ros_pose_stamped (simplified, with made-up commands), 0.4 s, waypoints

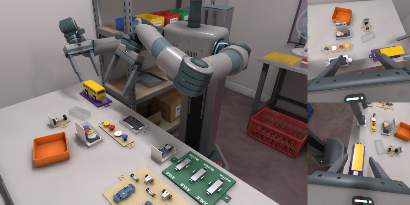R 474 -313 113, 9 57 -82, 99 -15 0, 84. L 500 -100 140, 46 -20 -86, -19 -97 13, 128. Base. Camera 1085 583 589, -67 -54 -52, -63 78 0
right_pose: {position: {x: 0.4738, y: -0.3134, z: 0.1135}, orientation: {x: -0.723, y: -0.621, z: -0.231, w: 0.198}}
right_gripper: {position: 0.0837}
left_pose: {position: {x: 0.5001, y: -0.1000, z: 0.1403}, orientation: {x: 0.962, y: -0.078, z: 0.247, w: 0.086}}
left_gripper: {position: 0.1280}
base: {forward: 0.0000, left: 0.0000, turn_left: 0.000}

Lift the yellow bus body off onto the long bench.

right_pose: {position: {x: 0.4736, y: -0.3127, z: 0.1144}, orientation: {x: -0.724, y: -0.621, z: -0.229, w: 0.195}}
left_pose: {position: {x: 0.5009, y: -0.1028, z: 0.1402}, orientation: {x: 0.960, y: -0.063, z: 0.265, w: 0.061}}
base: {forward: 0.0000, left: 0.0001, turn_left: 0.000}
